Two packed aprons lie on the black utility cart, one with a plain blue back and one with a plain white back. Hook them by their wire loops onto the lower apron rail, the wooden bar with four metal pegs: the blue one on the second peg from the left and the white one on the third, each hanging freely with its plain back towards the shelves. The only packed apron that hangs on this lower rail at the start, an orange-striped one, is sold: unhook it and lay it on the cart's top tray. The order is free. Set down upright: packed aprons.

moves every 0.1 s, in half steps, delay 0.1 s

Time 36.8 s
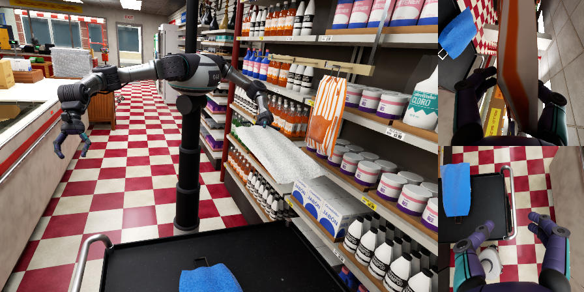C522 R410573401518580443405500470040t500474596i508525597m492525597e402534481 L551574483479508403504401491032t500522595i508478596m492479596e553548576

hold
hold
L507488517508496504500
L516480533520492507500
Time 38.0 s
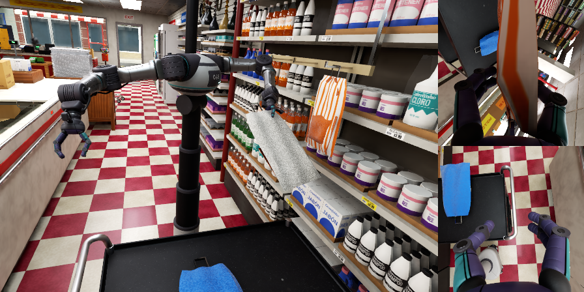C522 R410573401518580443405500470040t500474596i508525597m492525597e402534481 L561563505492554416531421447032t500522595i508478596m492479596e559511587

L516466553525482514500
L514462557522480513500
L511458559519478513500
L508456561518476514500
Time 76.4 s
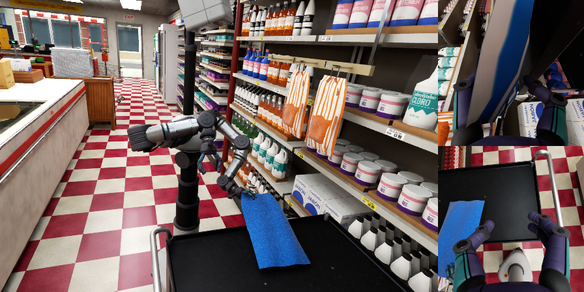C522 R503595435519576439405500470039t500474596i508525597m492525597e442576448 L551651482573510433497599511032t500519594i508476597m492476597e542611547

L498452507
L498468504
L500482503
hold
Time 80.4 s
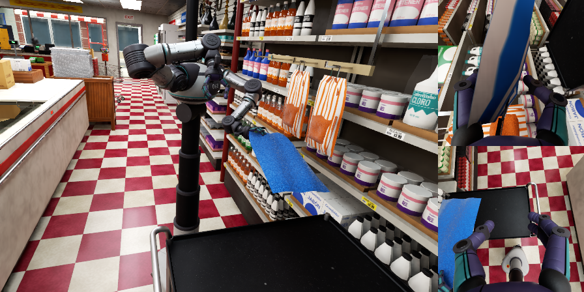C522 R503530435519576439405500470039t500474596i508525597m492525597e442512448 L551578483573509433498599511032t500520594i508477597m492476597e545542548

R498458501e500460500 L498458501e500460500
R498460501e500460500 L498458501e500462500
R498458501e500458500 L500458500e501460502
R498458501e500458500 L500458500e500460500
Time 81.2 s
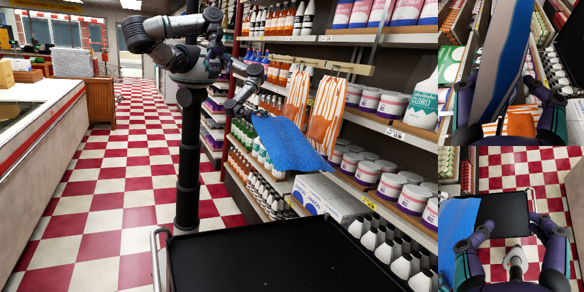C522 R503513434519576439405500470039t500474596i508525597m492525597e442494448 L551561483573509433498599511032t500520594i508477597m492477597e545524548

R500462503e500462500 L498462501e500462500
R498470501e499466498 L498468501e498468501
R498478501e499472498 L498476501e498476501
R498484501e500482500 L498484501e498484501
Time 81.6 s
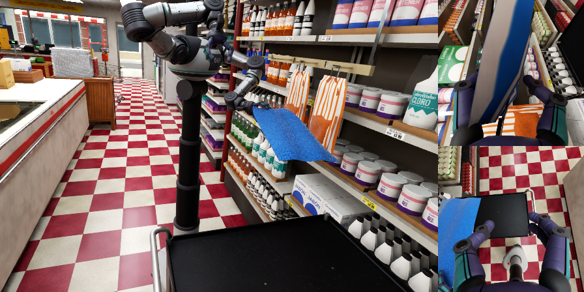C522 R503506435519576439405500470039t500474596i508525597m492525597e442487448 L551554483574509433498599511032t500520594i508477597m492477597e545517548

R500490500 L498490501
hold
hold
hold
hold
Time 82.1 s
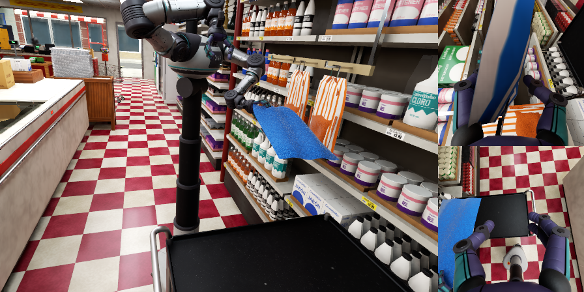C522 R503505434519576439405500470039t500474596i508525597m492525597e442486448 L551553483574509433498599511032t500520594i508477597m492477597e545516548

Le491478484
Le481458467
Le474454464
L500498503e471456467
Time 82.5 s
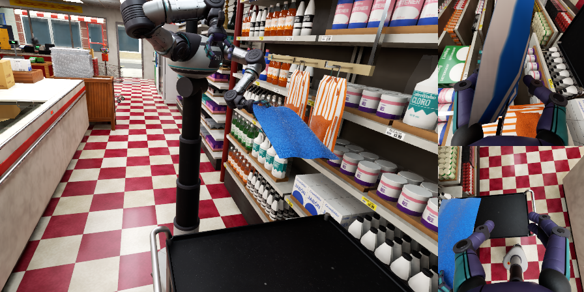C522 R503505434519576439405500470039t500474596i508525597m492525597e442486448 L551553483573509433498599511032t500520594i508477597m492477597e541509543

L505490516508498504500e492452486
L512484533520494510500
L517480544525492514500
L517478547526492516500m500535480
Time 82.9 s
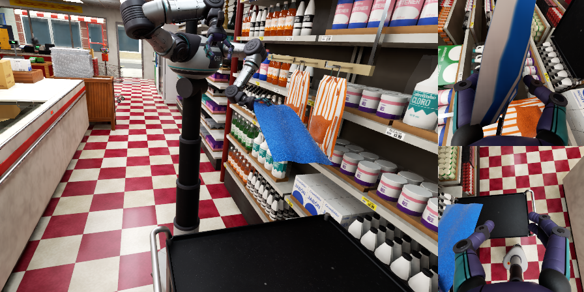C522 R503505434519576439405500470039t500474596i508525597m492525597e442486448 L553551489574523437490597524032t500520594i508477597m492477597e543498544

L515478548528492514500
L514478547528492514500
L514478547528490514500
L515478548529490516500
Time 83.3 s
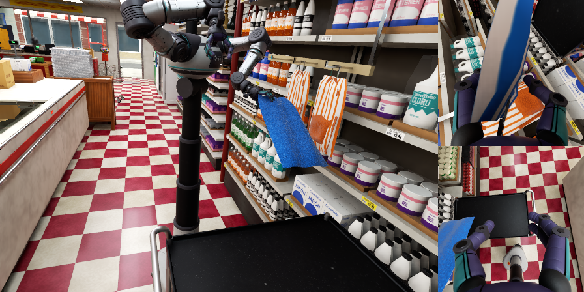C522 R503505434519576439405500470039t500474596i508525597m492525597e442486448 L557547501574548452475585546032t500521594i508477597m492477597e546486551

L513480552527490517500
L511482556525488517500
L511484559525484517500
L509484563525482517500e506468538
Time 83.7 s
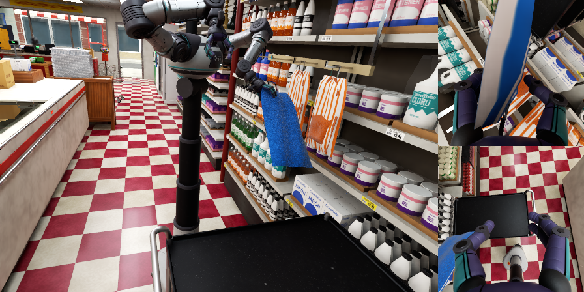C522 R503505434519576439405500470039t500474596i508525597m492525597e442486448 L560544512570564469461572558032t500521595i508478597m492478597e547477560

L507486567521480515500e507474540
L505488571518476514500e504478539
L502492573516474515500t500463477
R498498501 L498494576513472515500
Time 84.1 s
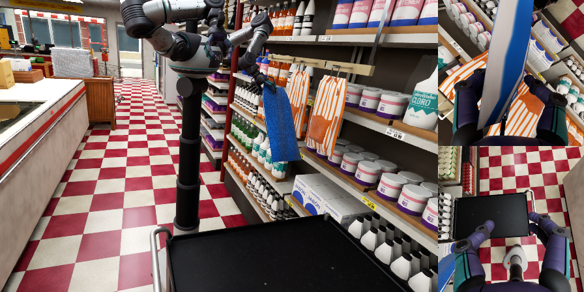C522 R503505434519577439405500470039t500474596i508525597m492525597e442486448 L561542528565576491443556560032t500521595i508478596m492478596e548472569

L497494577511470512500
L497496577511468512500
L497496577509468513500
L497496577509468513500
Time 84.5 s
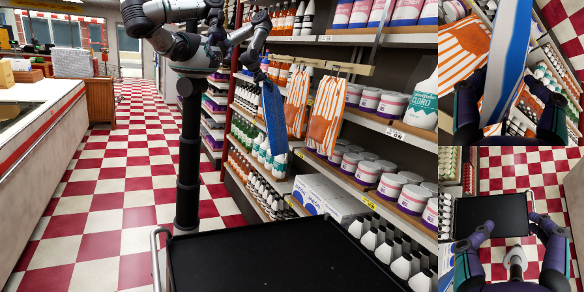C522 R503505435519576439405500470039t500474596i508525597m492525597e442486448 L560542547555583514423543547032t500521595i508478596m492478596e549469578

L495496578512470513500
L495496578512470513500
L497496577511468512500
L497496577511468512500
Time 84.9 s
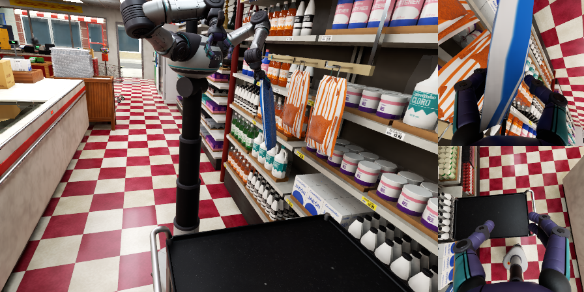C522 R503505435519576439405500470039t500474596i508525597m492525597e442486448 L559542564540585533410531530032t500521595i508478596m492478596e549468590

L501494579512470513500e495510561
L503490582511470512500
L505486585511468512500
L509482590511468512500
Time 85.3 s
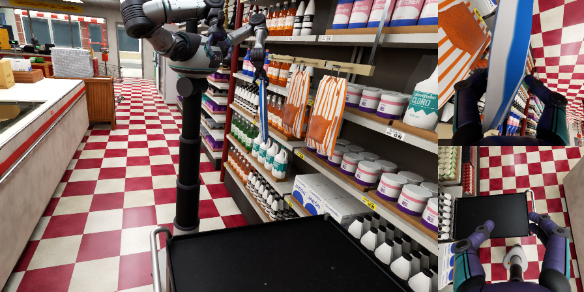C522 R503505435519576439405500470039t500474596i508525597m492525597e442486448 L559540581524585546403521512032t500521595i508478596m492478596e546470605

L516476593511470509500
L523472595510470507500
L530466592508472507500
L533460590508476507500
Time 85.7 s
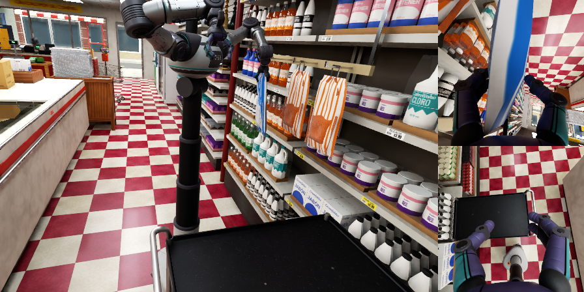C522 R503505435519576439405500470039t500474596i508525597m492525597e442486448 L565534603504583556401512489032t500522595i508478596m492478596e538474621

L534458584508480504500
L534460577507482502500e475454483
L536458573506482501500e481424450
L535456571507482500500e490452463
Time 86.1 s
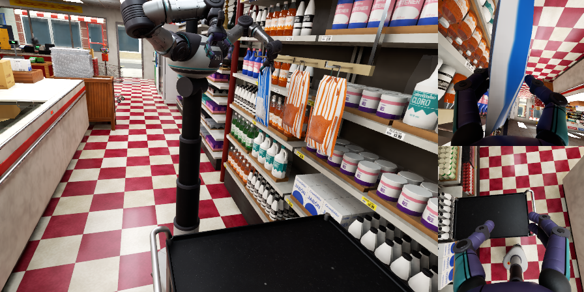C522 R503505435519576438405500470039t500474596i508525597m492525597e442486448 L572526621494581559404510475032t500522595i508478596m492478596e532466621

L527464557506486501500e500484483
L517478540503492500500e504490485
L509488523502496499500e504492485
Le505496489
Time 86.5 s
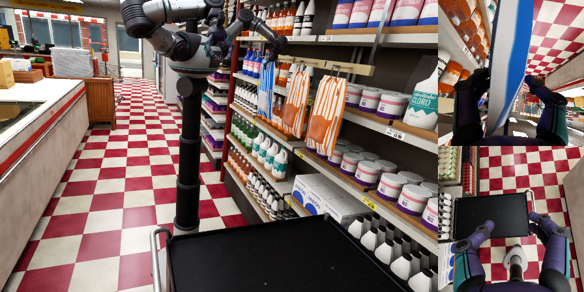C522 R503505435519576438405500470039t500474596i508525597m492525597e442486448 L576522628490580560405511470032t500522595i508478596m492478596e532463617

L500494497503500500500
hold
L500498500
L510500503
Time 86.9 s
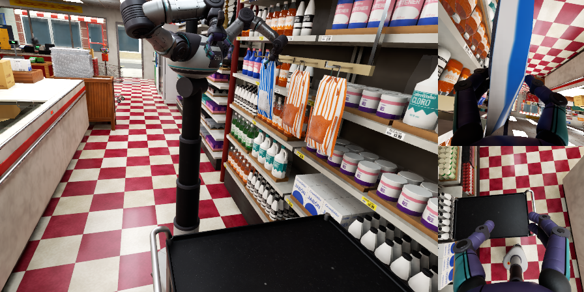C522 R503505435519576438405500470039t500474596i508525597m492525597e442486448 L576522628490579560405510470032t500522595i508478596m492478596e532463617

L526498508
L538498512501500502500
L541498512
L542498514
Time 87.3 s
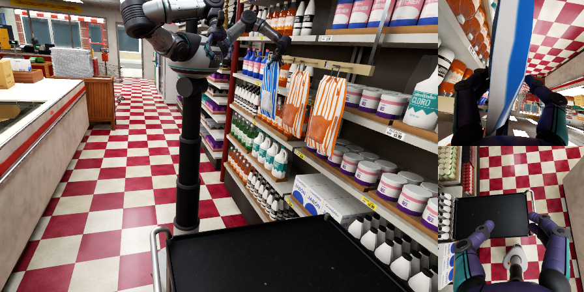C522 R503505435519576439405500470039t500474596i508525597m492525597e442486448 L584522631489579561405510470032t500522595i508478596m492478596e537467615

L542500514
L535504511
L525512507501500502500
L514518502502500503500
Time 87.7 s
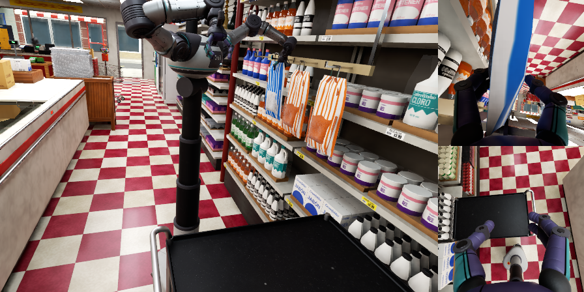C522 R503505435519576438405500470039t500474596i508525597m492525597e442486448 L591523633488579561405509470032t500522595i508478596m492478596e543471612

L506520501
L501520502501500502500
L500518503502500503500
L500512500
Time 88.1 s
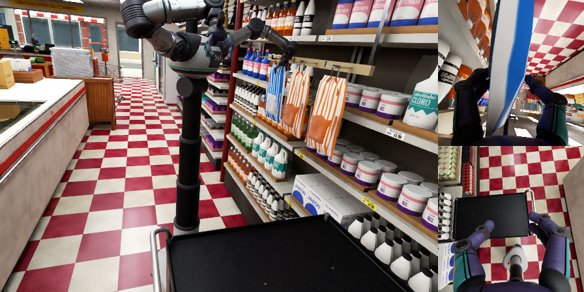C522 R503505435519576438405500470039t500474596i508525597m492525597e442486448 L592528634487578562405507470032t500522595i508478596m492478596e546474612

hold
L499500498
hold
Lt500463478i500531484m500531484
L500500500498500501500t500479493i500517495m500517494
